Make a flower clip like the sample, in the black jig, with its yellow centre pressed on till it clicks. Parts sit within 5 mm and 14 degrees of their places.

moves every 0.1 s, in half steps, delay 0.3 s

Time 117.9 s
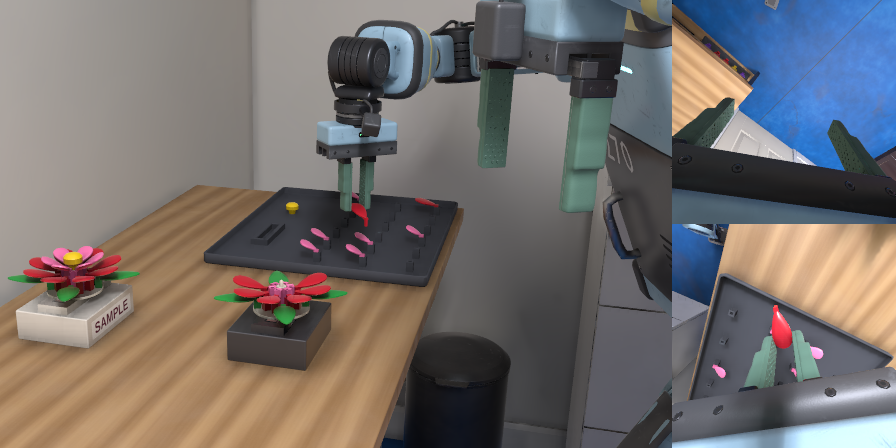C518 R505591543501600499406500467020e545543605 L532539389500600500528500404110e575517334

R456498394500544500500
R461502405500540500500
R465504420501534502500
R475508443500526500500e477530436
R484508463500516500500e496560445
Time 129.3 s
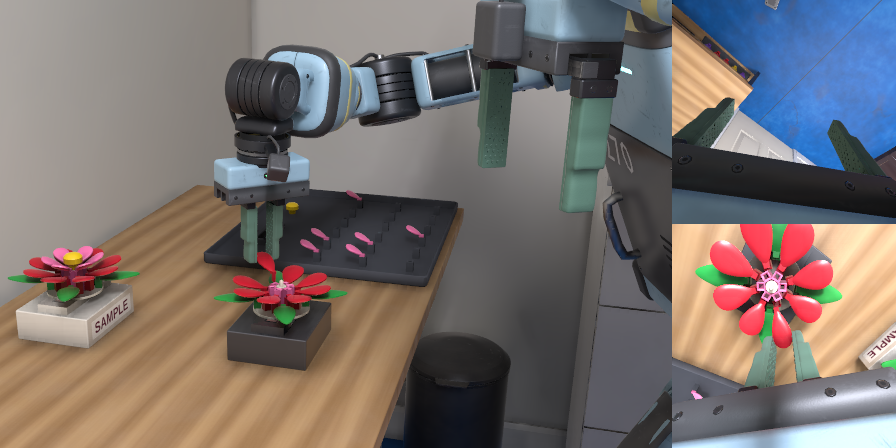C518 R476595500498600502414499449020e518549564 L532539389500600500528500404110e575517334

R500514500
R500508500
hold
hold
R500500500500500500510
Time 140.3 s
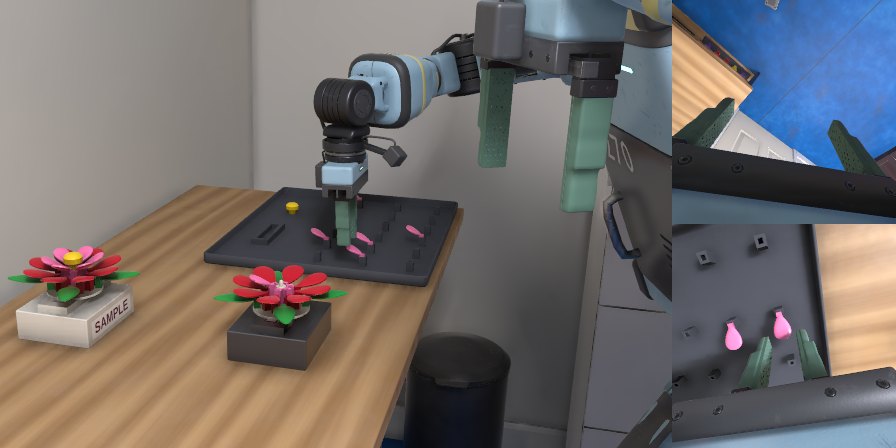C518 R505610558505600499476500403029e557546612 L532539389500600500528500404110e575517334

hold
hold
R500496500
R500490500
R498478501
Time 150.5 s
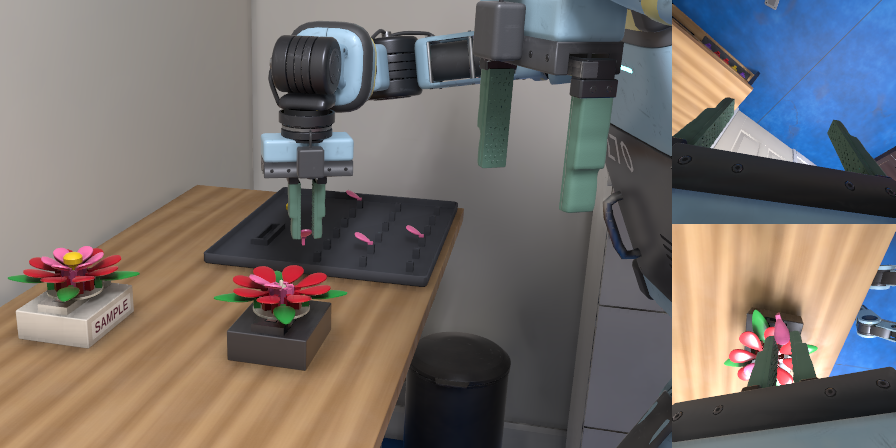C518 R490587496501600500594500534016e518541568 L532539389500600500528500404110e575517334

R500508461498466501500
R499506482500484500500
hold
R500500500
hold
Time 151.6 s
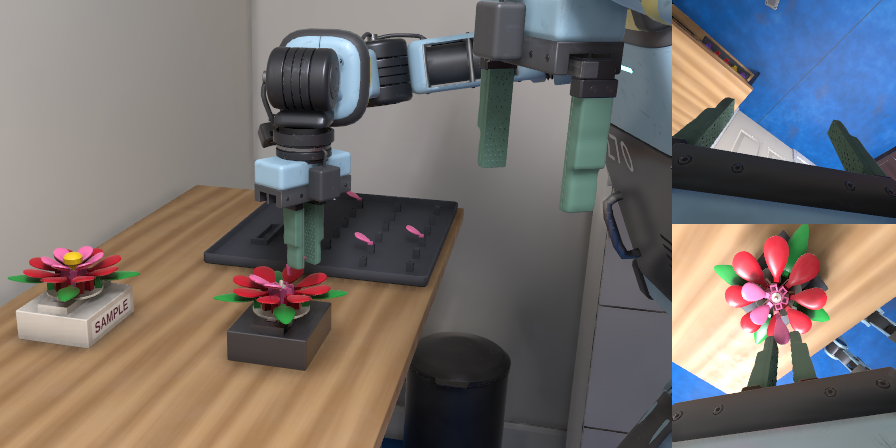C518 R490590481501600499571500571016e514541554 L532539389500600500528500404110e575517334

R500514500
R498514501
R500512500
R500506500
R500502500
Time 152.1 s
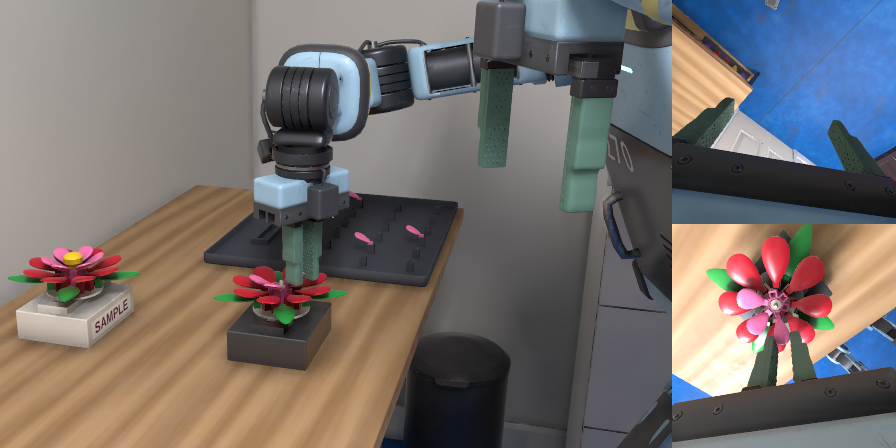C518 R490595481500600500571500571016e515544554 L532539389500600500528500404110e575517334

hold
hold
R500500500500502500508
hold
hold
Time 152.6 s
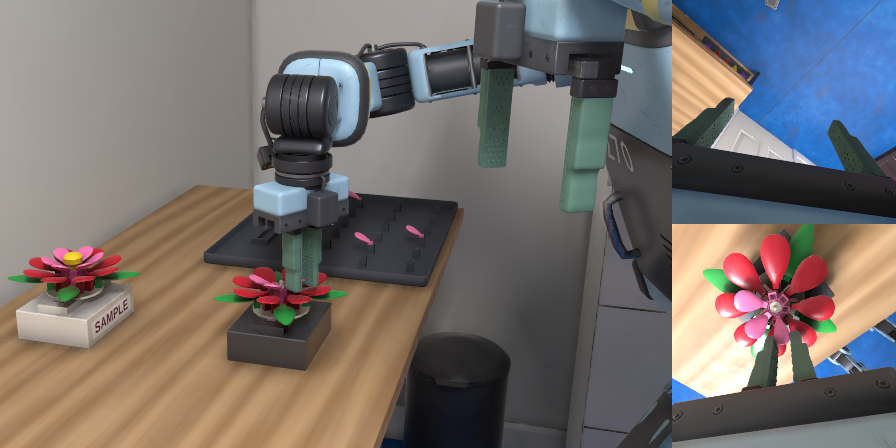C518 R490597481500600500571499571016e515545554 L532539389500600500528500404110e575517334

hold
R500498500
R500492500
R500486500
R500478500
R501472504500502500500
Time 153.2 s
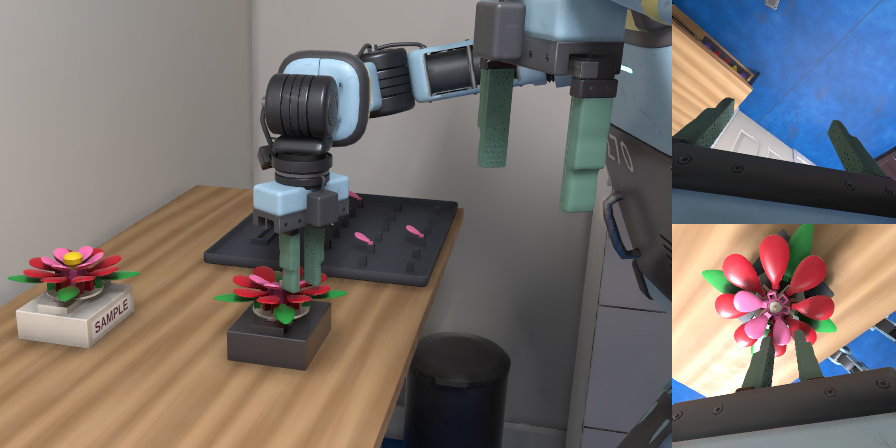C518 R490596481500600500571499570024e515544554 L532539389500600500528500404110e575517334

R505474528500514500500
R510480555502528499503
R517490580502550499500e518496576
R519502596501568502500
R522510608502582501500
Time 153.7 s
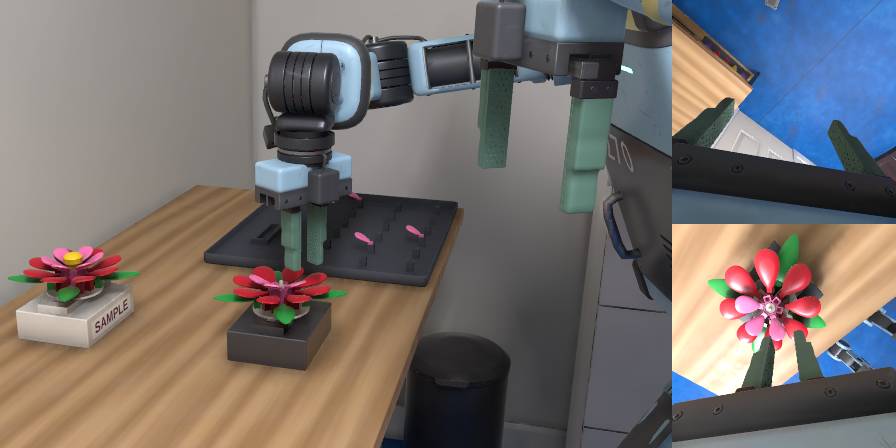C518 R491589487500600501578499562025e515542560 L532539389500600500528500404110e575517334

R523514612502592499500
R523518612501594498500
R524520614501594498500
R523522612502596499503e570498587
R523524612502596499500
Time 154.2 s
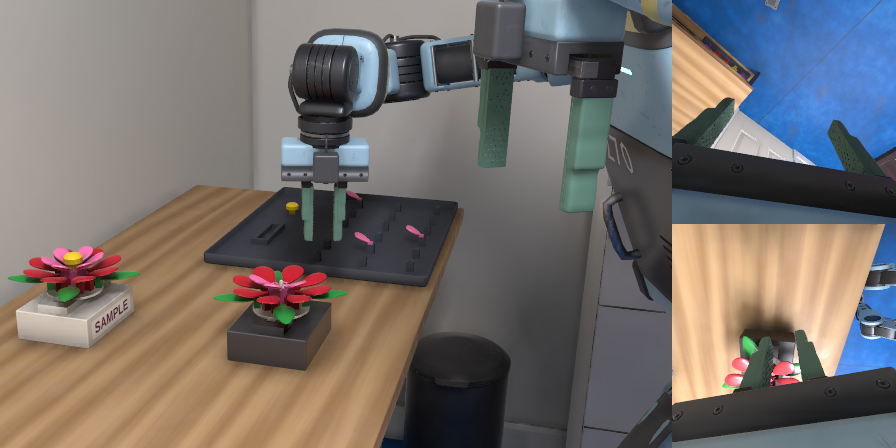C518 R496591513500600502600500498027e524544581 L532539389500600500528500404110e575517334

R523526610501594498500
R523530610501594498500
R523530610501594498500
R522530608499592498500
R521528594499584498500
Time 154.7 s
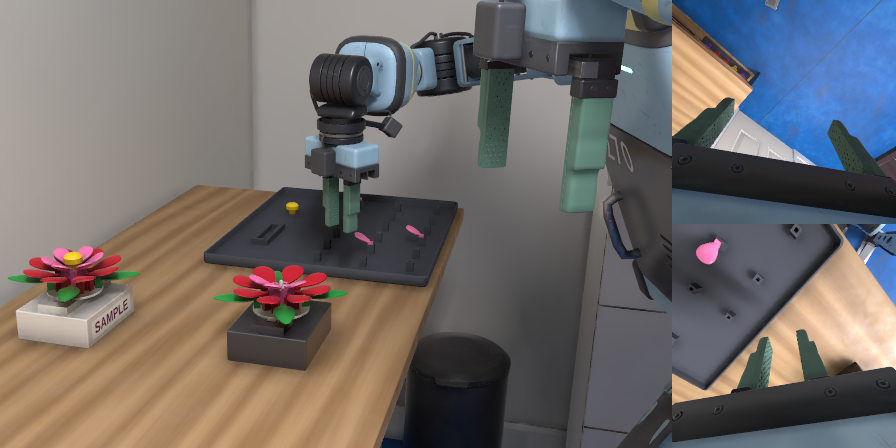C518 R503599547503600502552500415030e549544607 L532539389500600500528500404110e575517334

R516524578500572500500
R511520557502552499500
R508516537499534498500
R503510518499516498500
hold
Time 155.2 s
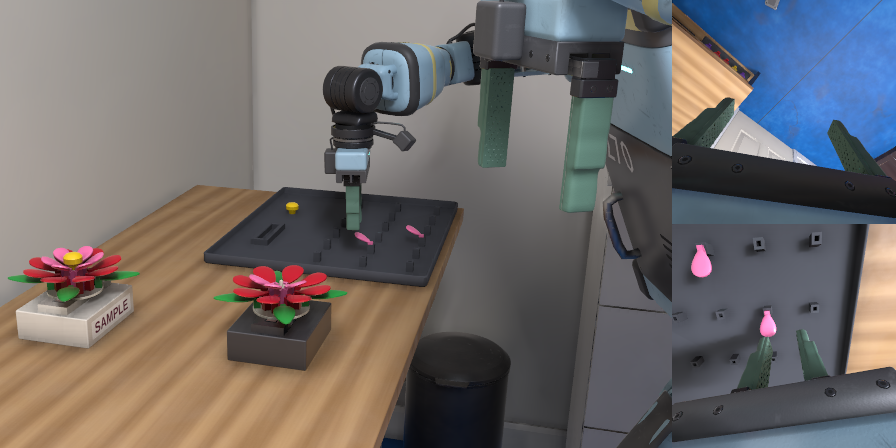C518 R509606571504600499482500402030e567540618 L532539389500600500528500404110e575517334

R499500498501500502500
hold
R500498500500500500500
hold
R499502498
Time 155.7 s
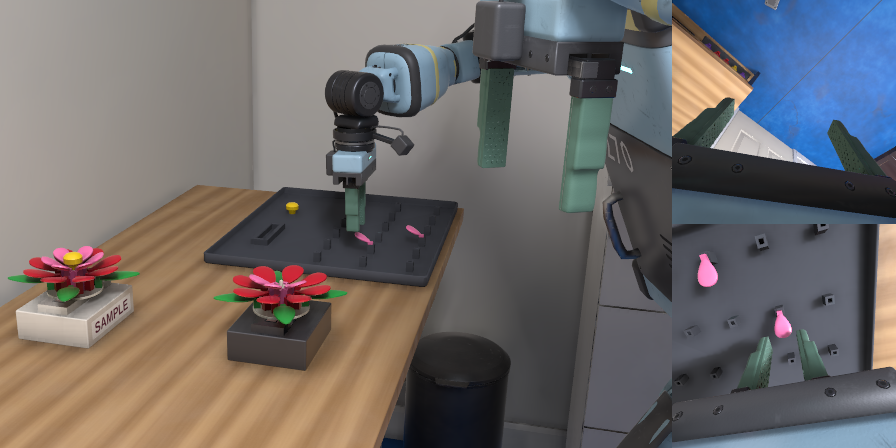C518 R509607573504600499475500403030e569540618 L532539389500600500528500404110e575517334

R499514498500498500500
R500524500
R500522500
R500516500500500500484
R500508500
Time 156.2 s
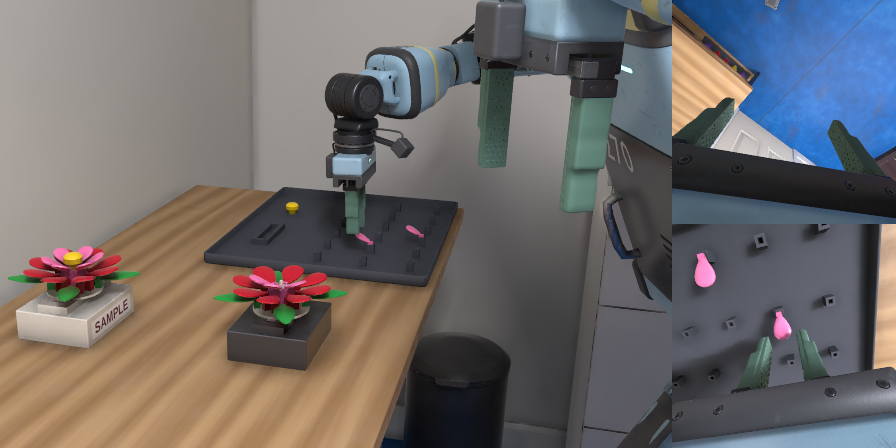C518 R509610573504600499476500403030e568541618 L532539389500600500528500404110e575517334

hold
hold
hold
R500492500
R500484500e499488502
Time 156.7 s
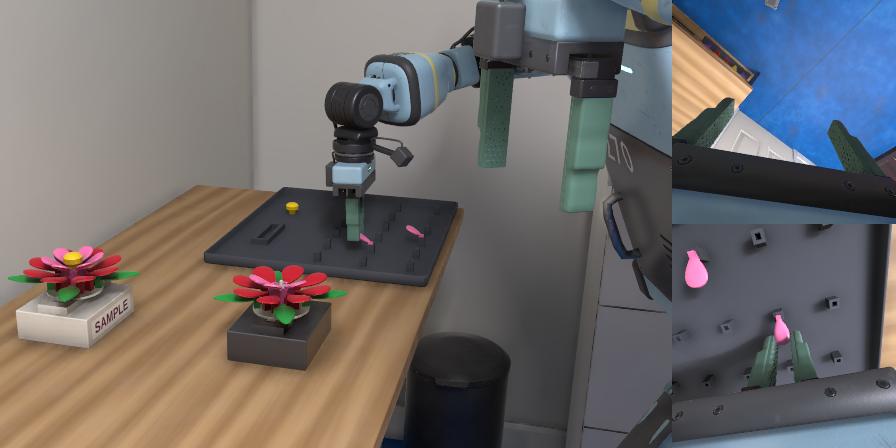C518 R509612573504600499476500403016e568541618 L532539389500600500528500404110e575517334

R500472500500500500497
R499464498500498500500
R498462484500484500500
R494466469500466500500
R489470451500444500500
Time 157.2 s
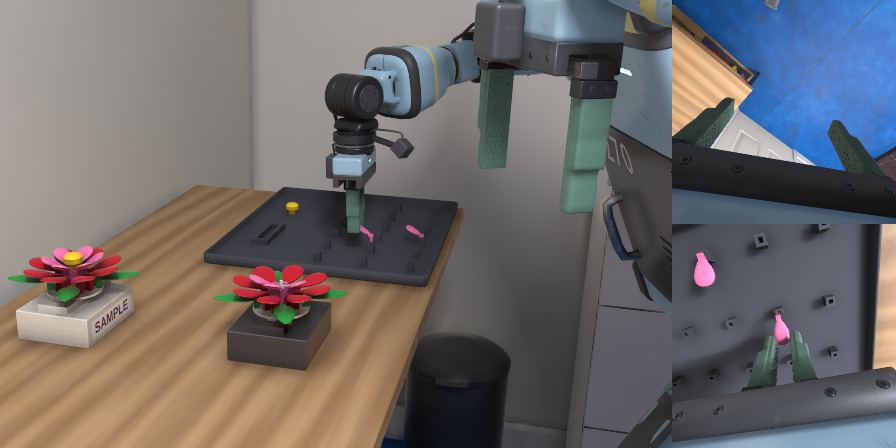C518 R509607573504600499476500403016e568539618 L532539389500600500528500404110e575517334

R488472437501426502500
R485474427501410502500
R486476425501400502500e439508466
R484476422501396502500e438504462
R484478422499398502500e439504458
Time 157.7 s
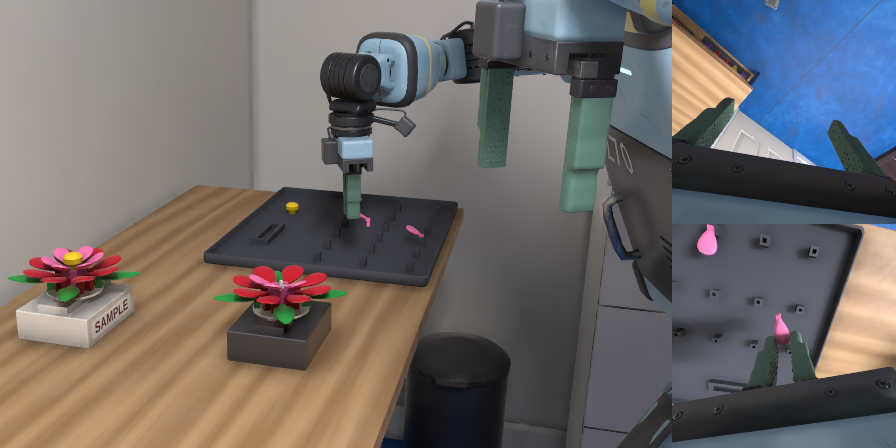C518 R506598561504600501524500403016e561540615 L532539389500600500528500404110e575517334

R484482422498398501500
R485484421498396501500
R485482419499396502500
R485484419498396501500
R483486420498396501500e445492442
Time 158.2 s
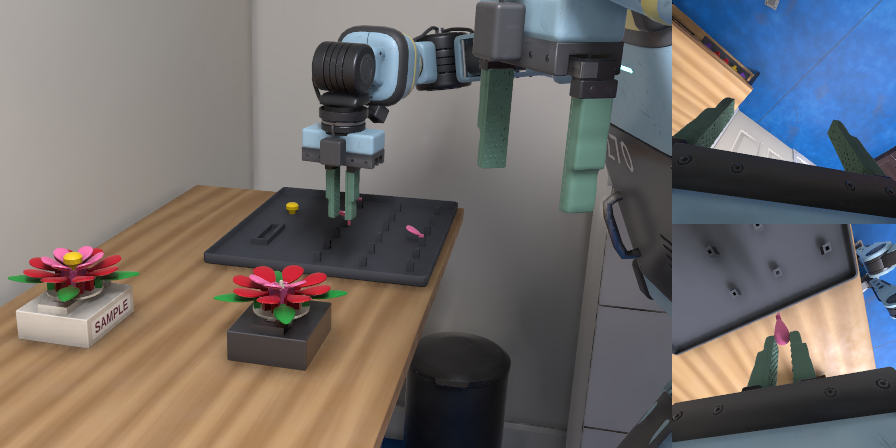C518 R502593539501600502594500467016e544542605 L532539389500600500528500404110e575517334

R485488419498398501500
R485488419498398501500
R485490419498396501500
R485494419499396498500
R485496421499398498500
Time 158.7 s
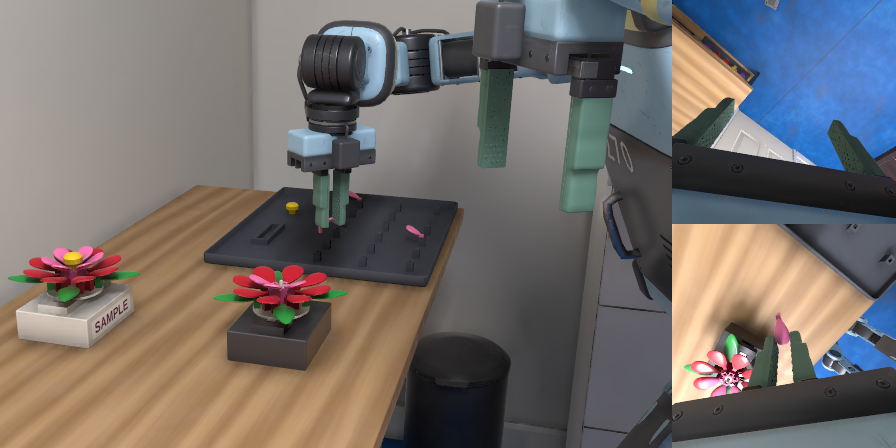C518 R497588515500600500573500568016e526542585 L532539389500600500528500404110e575517334

R487500429498406501500e469488436
R490504439498418501500
R493506456500442500500
R495506472500462500500
R497504488500480500500
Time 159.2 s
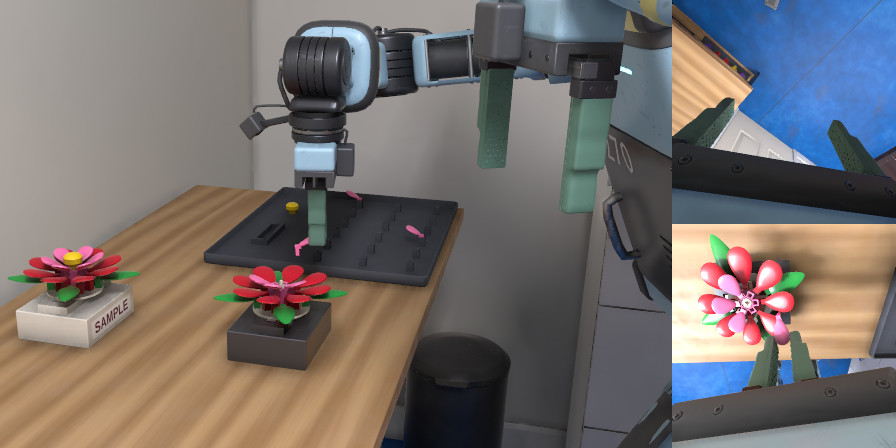C518 R494588496501600500498500600016e518540570 L532539389500600500528500404110e575517334

hold
hold
R496512501498502501500
R493524498
R496524499498502501500
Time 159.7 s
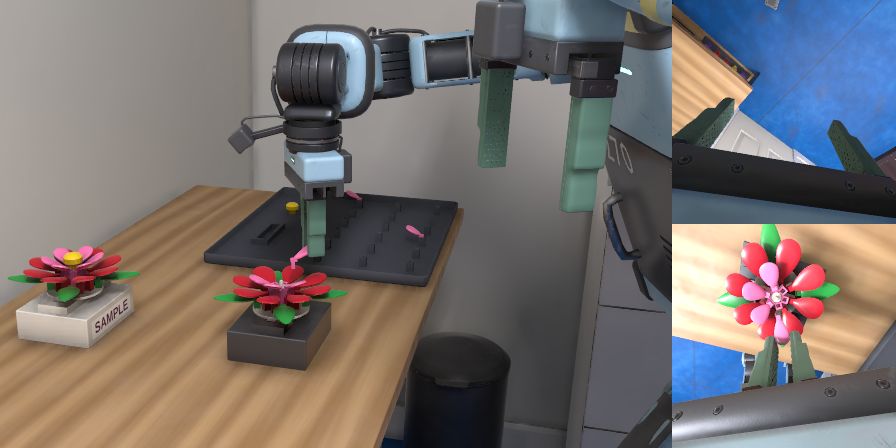C518 R493589491502600501473500596016e516540563 L532539389500600500528500404110e575517334

R499518498
R500514500
R500514500
R500514500
R500512500
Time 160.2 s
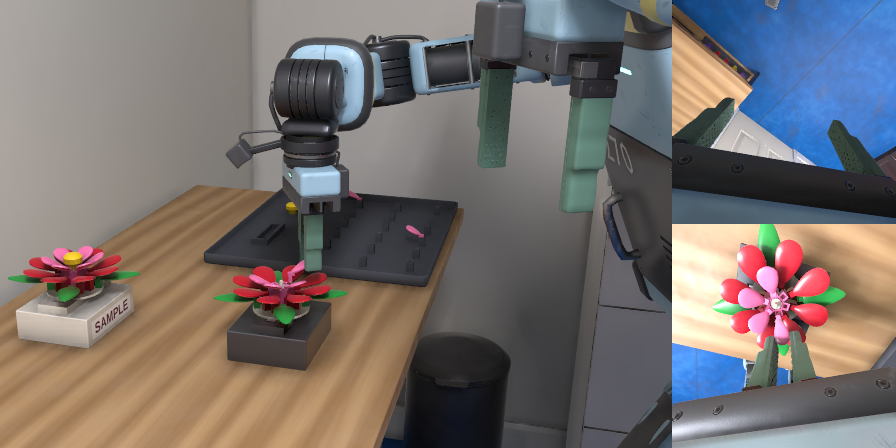C518 R492594490502600499474501597016e516543563 L532539389500600500528500404110e575517334

R500508500
hold
hold
hold
R500500500500500500508
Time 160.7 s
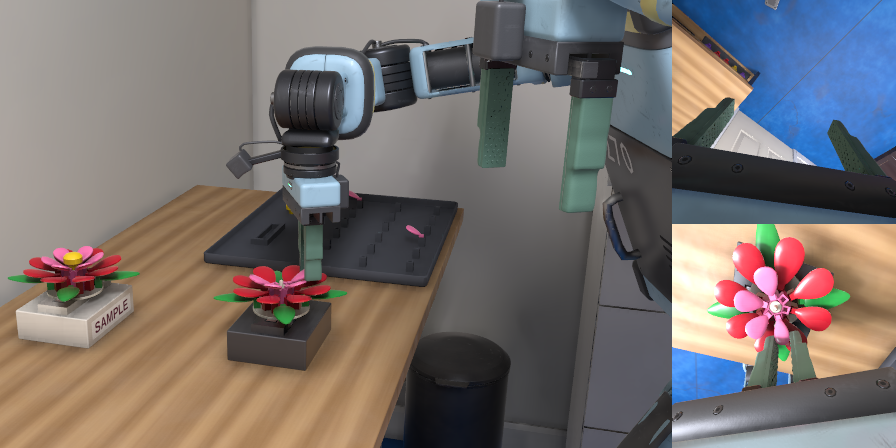C518 R492597490501600499474501597016e517544563 L532539389500600500528500404110e575517334

hold
hold
hold
R500496500
R500488500
R500480500
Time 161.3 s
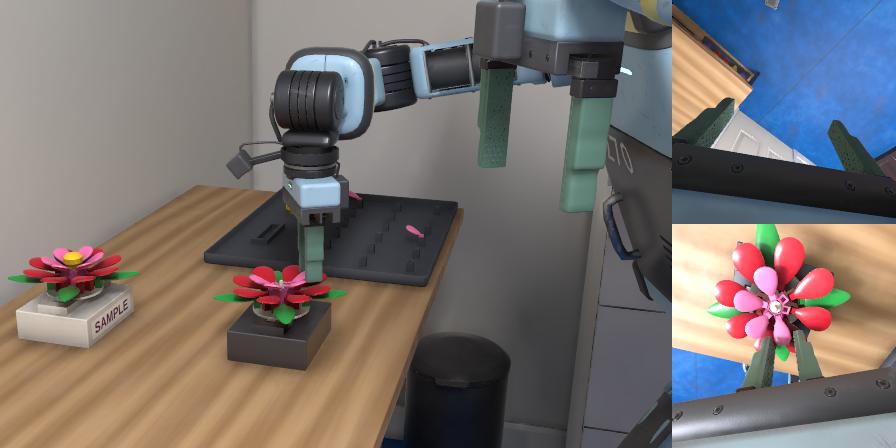C518 R492597490501600499474501597024e517544563 L532539389500600500528500404110e575517334

R500474500
R505474511500508500500
R513476532500524500500
R522484554500544500503
R529494571500566500500e529498571
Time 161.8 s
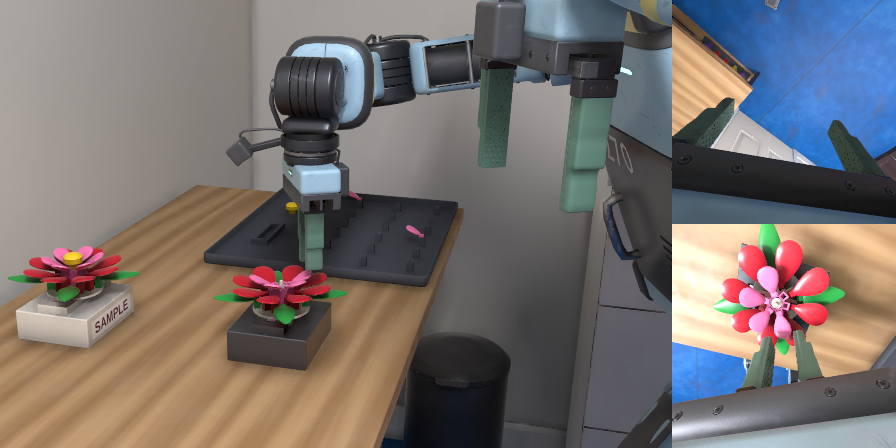C518 R492591491501600499477501597024e516542564 L532539389500600500528500404110e575517334

R534502582500584500500e540500581
R536506588500596500500
R537512592502602499500
R536514590502602499500
R536514590502604499500
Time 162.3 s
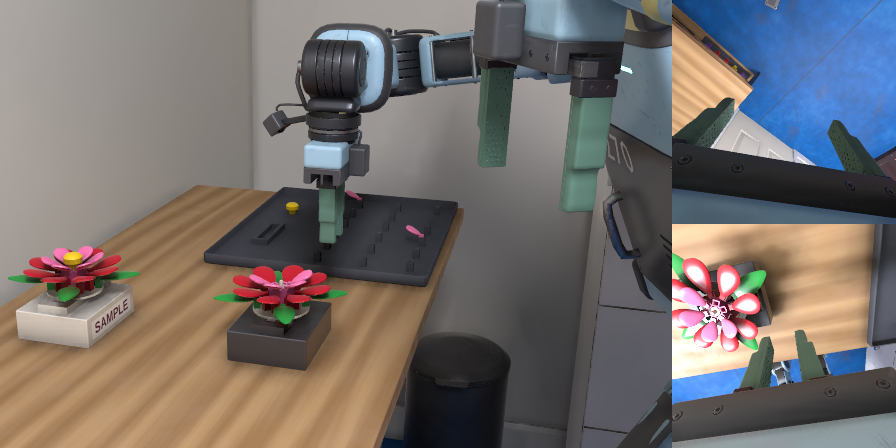C518 R499589508500600499533501594027e523542579 L532539389500600500528500404110e575517334

R538516589502604499500
R538518589502604499503e574492568
R536518590502604499500e577486565
R536520590501604498500e582484559
R538520589501604498500
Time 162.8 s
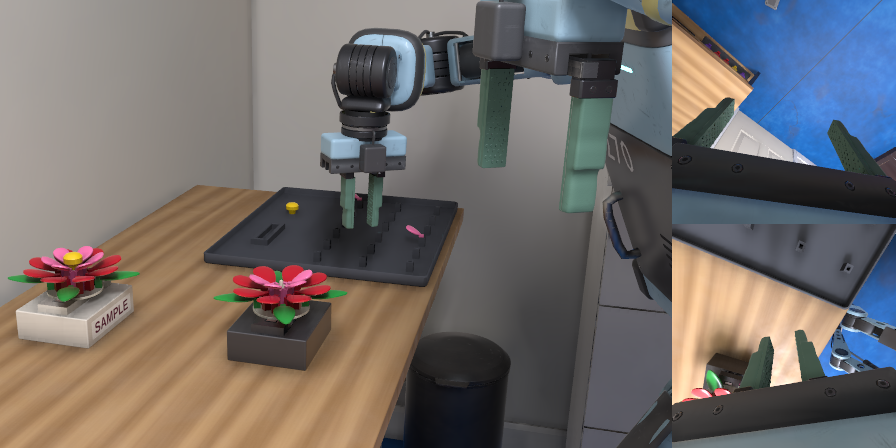C518 R511594536499600501599501515030e545543605 L532539389500600500528500404110e575517334

R537520587501604498500
R537522587501604498500
R537524587501604498500
R537526587501602498500
R534524582499598498500
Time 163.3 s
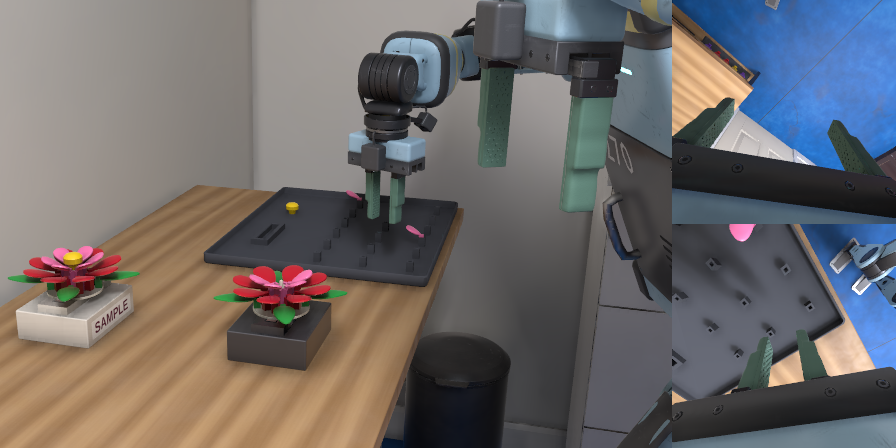C518 R520599558502600502573500432030e564539617 L532539389500600500528500404110e575517334

R528522569499586498500
R522520554499568498500
R516516537500548500500
R510510522500528500500
R504504509
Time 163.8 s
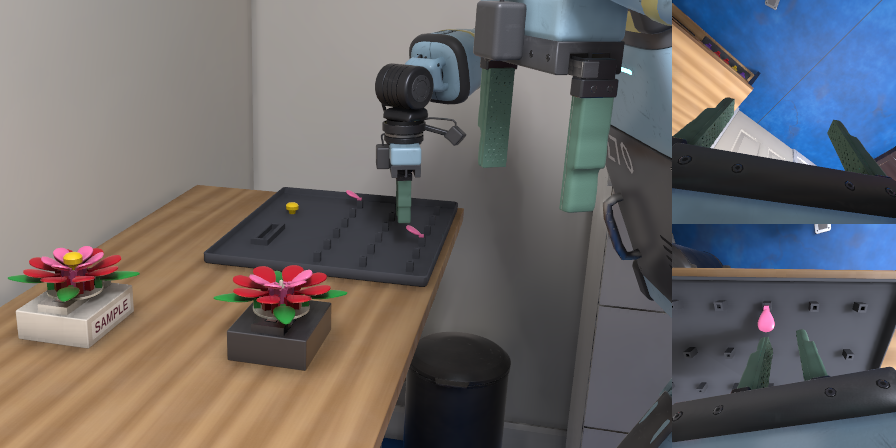C518 R530606581505600499488500401030e588528623 L532539389500600500528500404110e575517334

R501500502500502500500
hold
hold
R499512498
R499524498500498500500
R499524498
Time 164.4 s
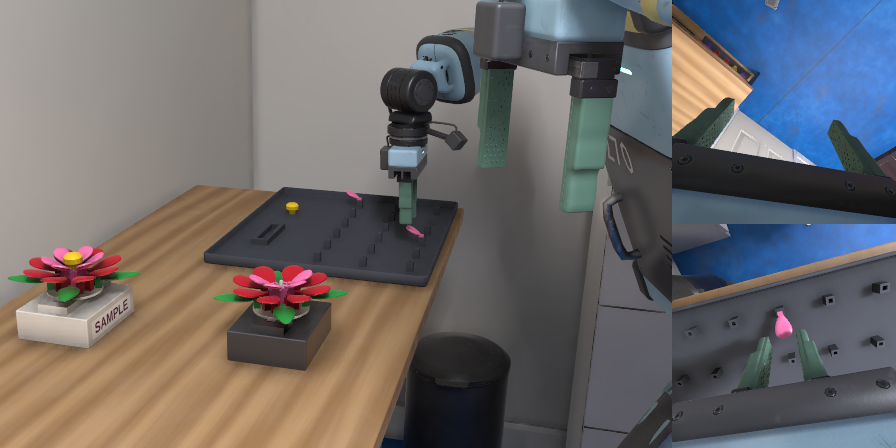C518 R531607584504600499474500403030e590526624 L532539389500600500528500404110e575517334

R500516500500498500484
hold
R500502500
hold
R500500500
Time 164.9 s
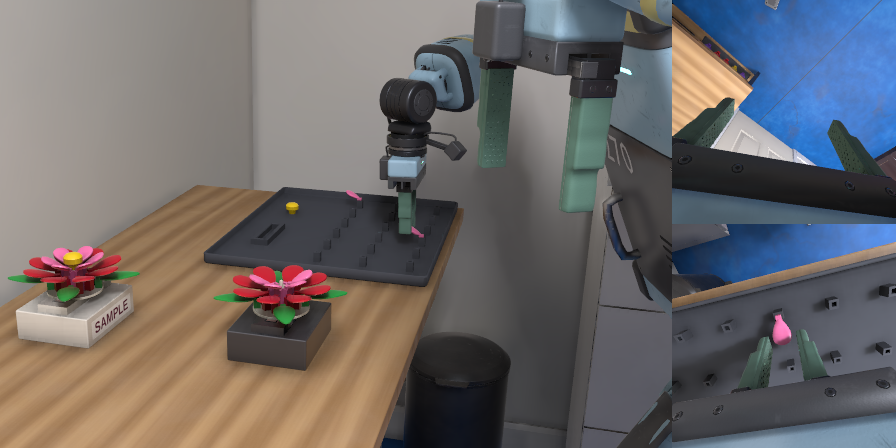C518 R531612584504600499476500403020e589528624 L532539389500600500528500404110e575517334

R500492500
R500484500
R500472500
R497462497500502500500
R488460476500510500500
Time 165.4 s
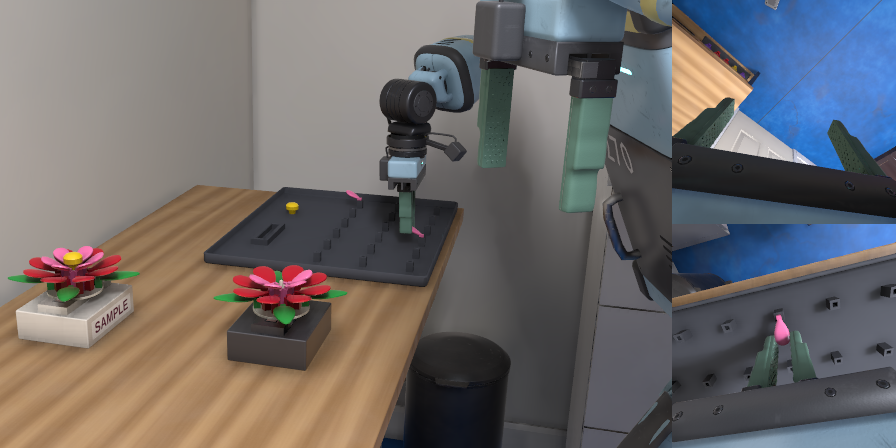C518 R531611583504600499476500403016e589527624 L532539389500600500528500404110e575517334

R475462453500518500500
R463466431500530500500
R455468415501542502500e417540483
R450470404501550502500e402540474
R444470399501554502500e391540463
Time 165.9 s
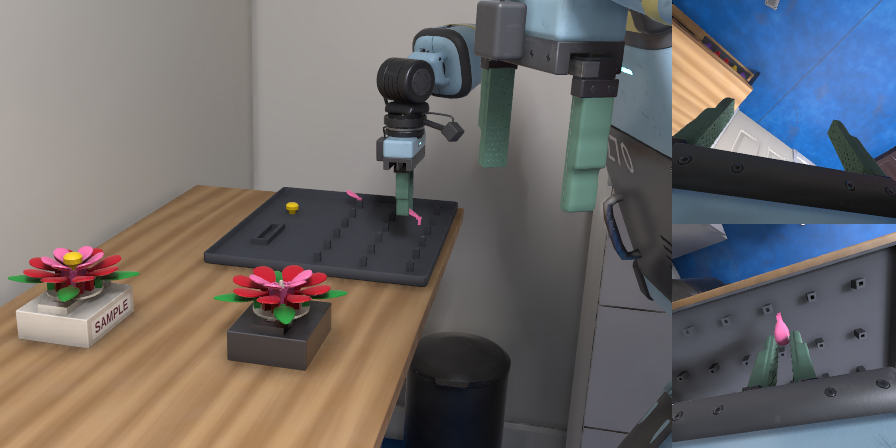C518 R528602578504600499469500405016e587528623 L532539389500600500528500404110e575517334

R444474399500558500500e388538451
R446476396501558502500
R445478394502558501500
R443482395502558501500
R443484395501558502500
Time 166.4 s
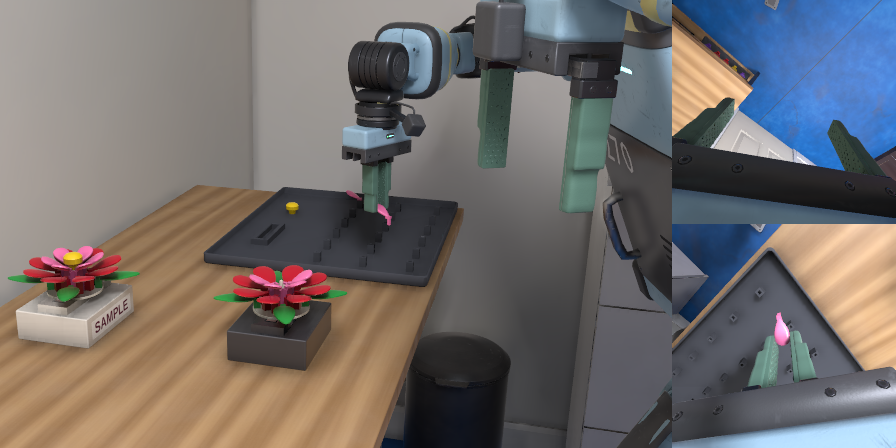C518 R514593552502600498429500429016e560539615 L532539389500600500528500404110e575517334

R446486396500558500500
R446488396500558500500e425504402
R446492396502556501500e432498398
R453498407502550501500
R461504421500544500500
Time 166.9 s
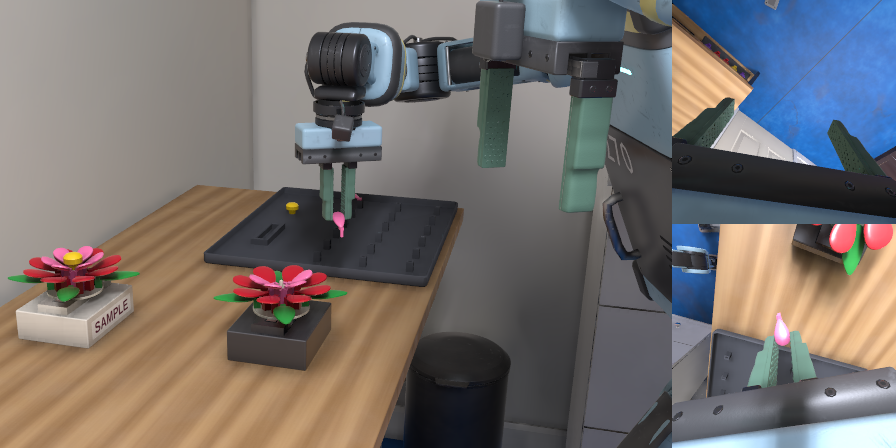C518 R497588520501600500402501483016e528546586 L532539389500600500528500404110e575517334

R469506444500532500500e481526435
R480508464501520502500e499560440
R492506484501510502500e507552463
Re503520489
hold
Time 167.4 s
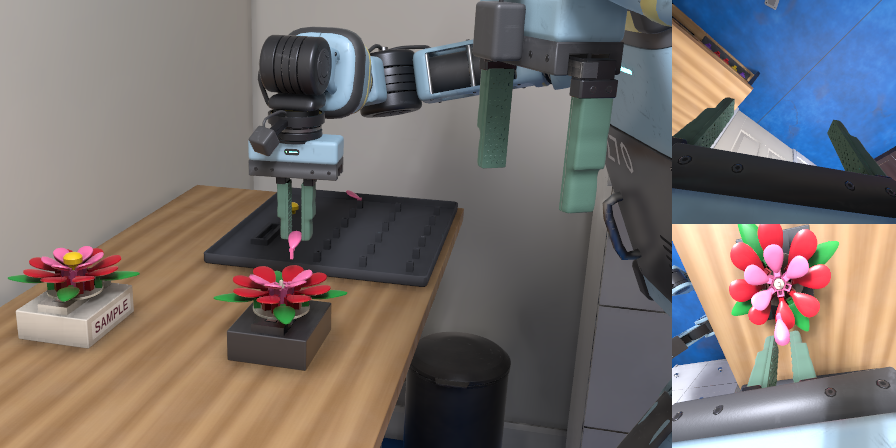C518 R486588500501600502402501521016e519548567 L532539389500600500528500404110e575517334

R501502502
R500502500
R499512496502498499500
R498522492502496499500
R500522494
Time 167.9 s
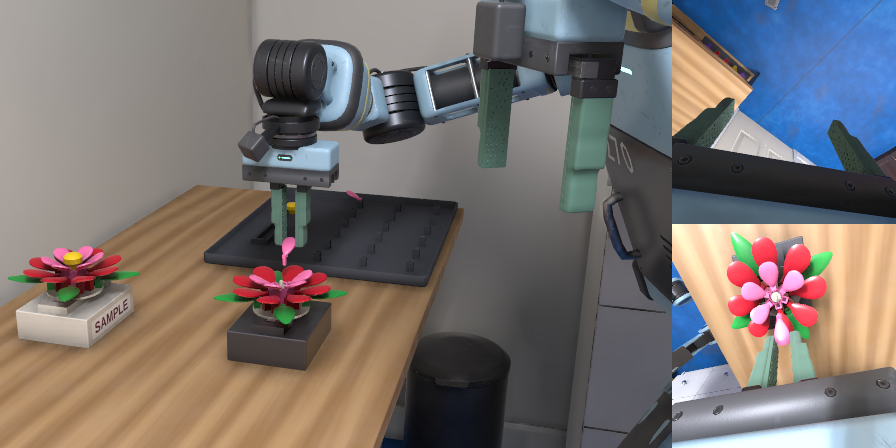C518 R485589498500600502403500525016e520555562 L532539389500600500528500404110e575517334

R499518498
R500516500
R500514500
R500514500
R501512502
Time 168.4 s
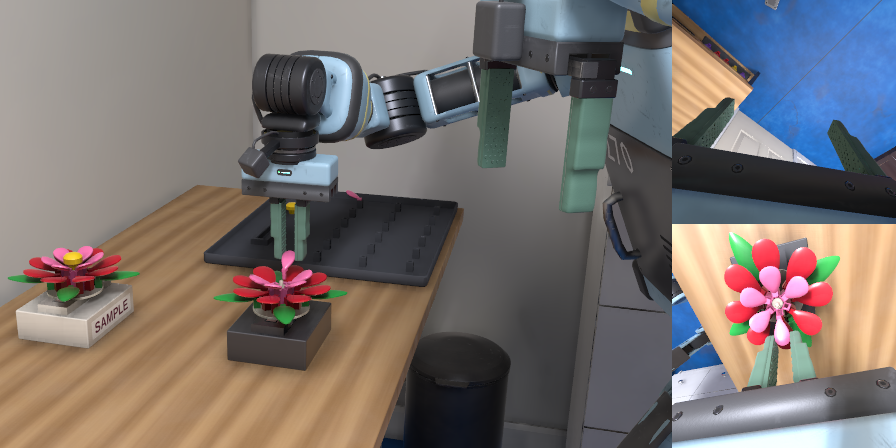C518 R485593497500600503403500523016e520557561 L532539389500600500528500404110e575517334

R501508502
hold
R500500500502500499500
hold
hold
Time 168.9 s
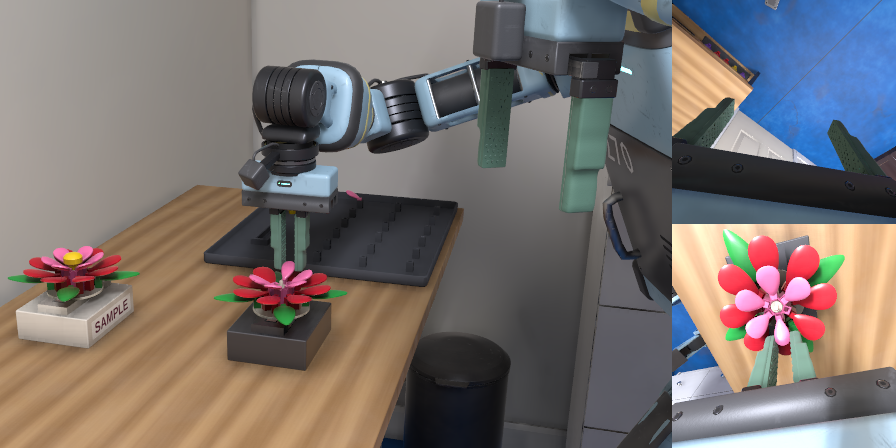C518 R485596497500600503403500523016e521559562 L532539389500600500528500404110e575517334

R500500500500500500508
hold
hold
hold
hold
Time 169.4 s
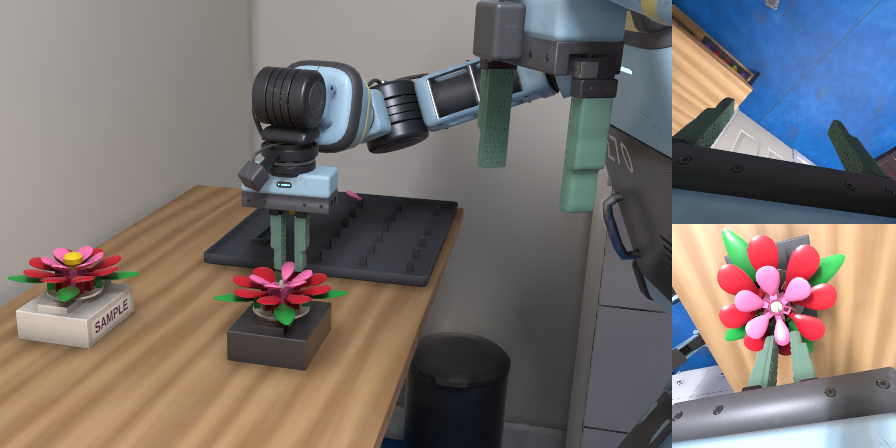C518 R485596497501600503403500523020e521558561 L532539389500600500528500404110e575517334

R500494500
R500486500
R500476500
R501472504
R503474526500494500500e501478529
R506480554500488500500e508468560
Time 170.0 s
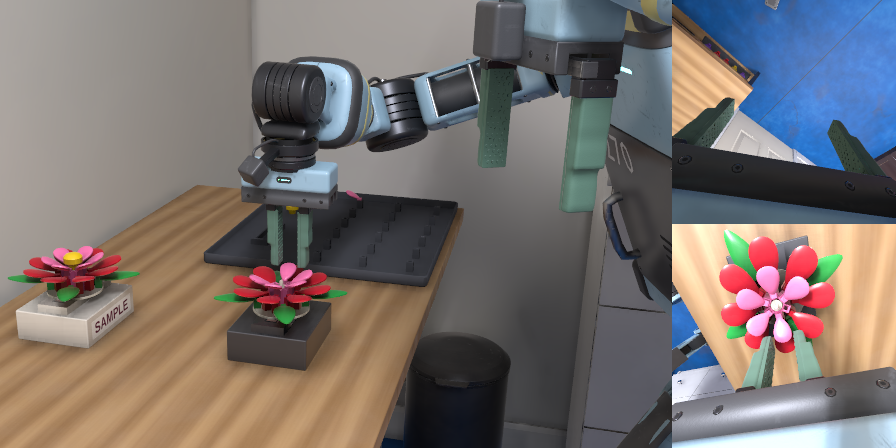C518 R485594497501600503403500523024e520558561 L532539389500600500528500404110e575517334

R513488579498480501500e521474581
R515496597498474501503e536488590
R515500606498468499500e547490593
R516506609498466499500
R517508611500464500500
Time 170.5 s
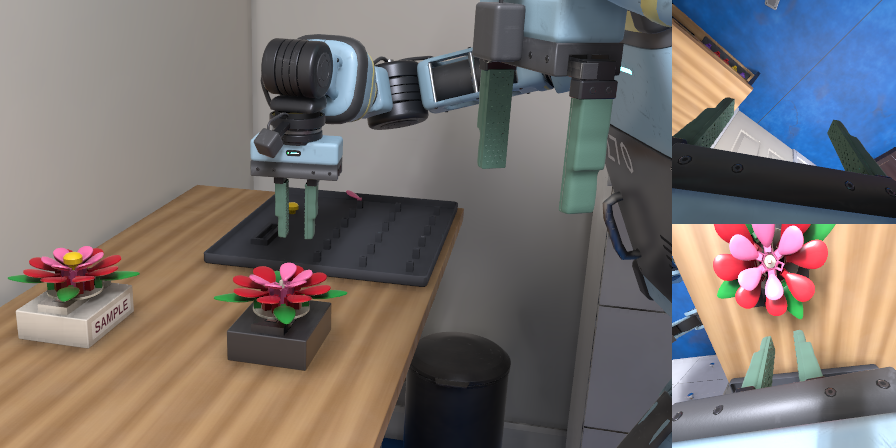C518 R487589510500600503401499512024e522552572 L532539389500600500528500404110e575517334

R517510611500464500500
R514510610498464499500
R516512609498464499500
R517512611500464500500e575472565
R517514611500464500500e572470555
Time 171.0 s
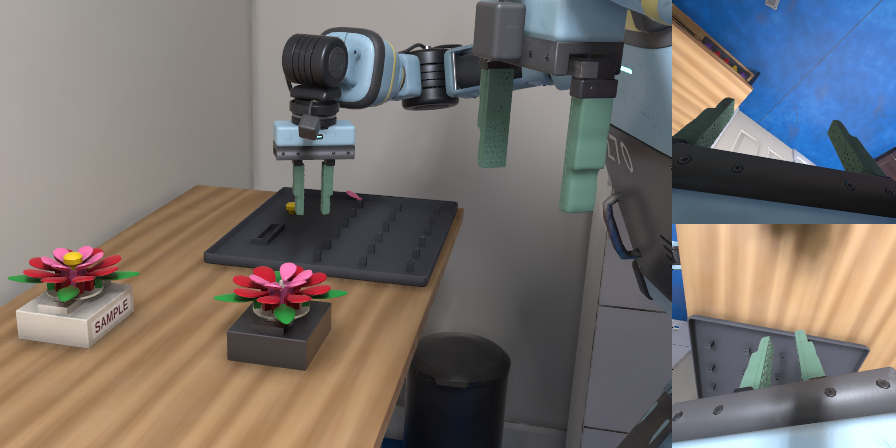C518 R492591544500600500403500475027e542548601 L532539389500600500528500404110e575517334

R514514610500464500500e570472546
R514516610499464498503e568472540
R517516611498464499500
R517518611498464499500
R514516610500462500500
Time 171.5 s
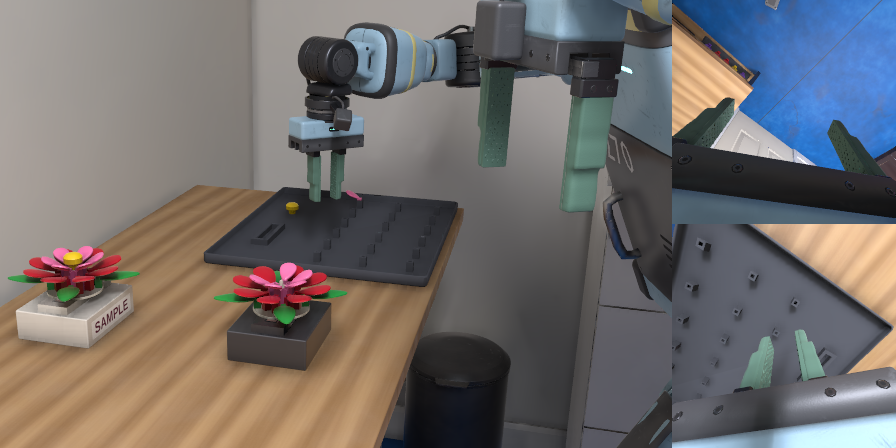C518 R496595572500600499415500447027e559542614 L532539389500600500528500404110e575517334

R516518609500462500500
R516518609500464500500
R516520609499464498500
R516522609501464498500
R516522608502464499500
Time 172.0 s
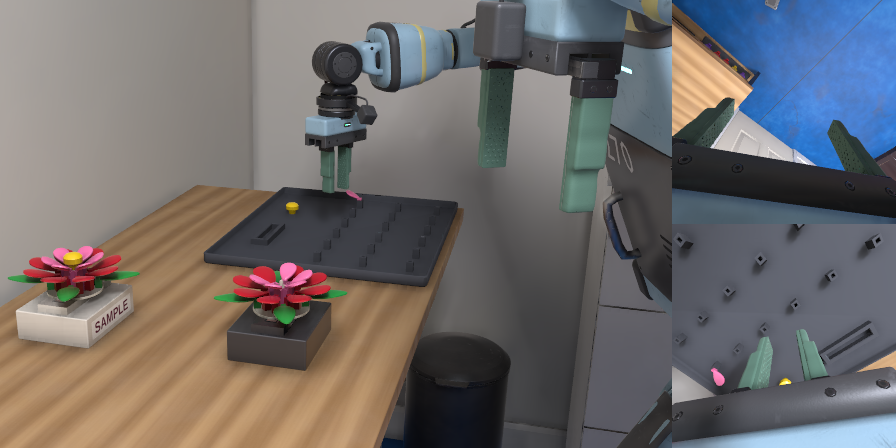C518 R502600605502600498441499419030e576535621 L532539389500600500528500404110e575517334

R515520595500466500500
R511518582500472500500
R508514560501480498500
R505512536501486498500
R502506516
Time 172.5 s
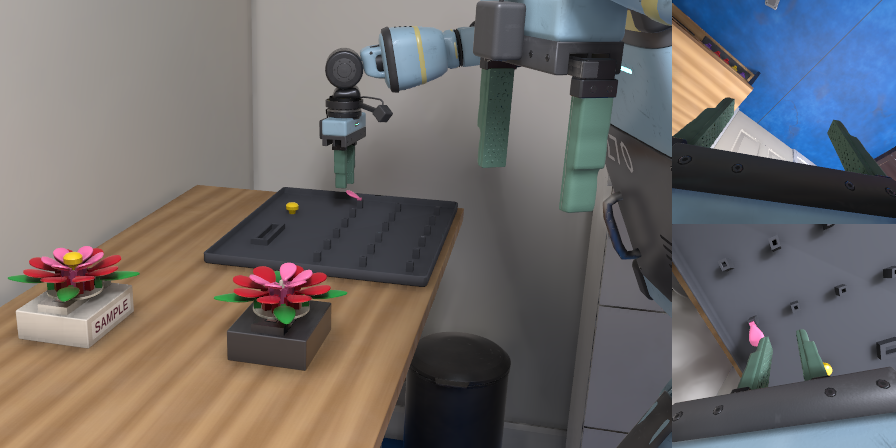C518 R506606633504600498469499405030e578534622 L532539389500600500528500404110e575517334

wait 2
R500500500
R500502500
R500512500500498500500
R500524500
R500524500
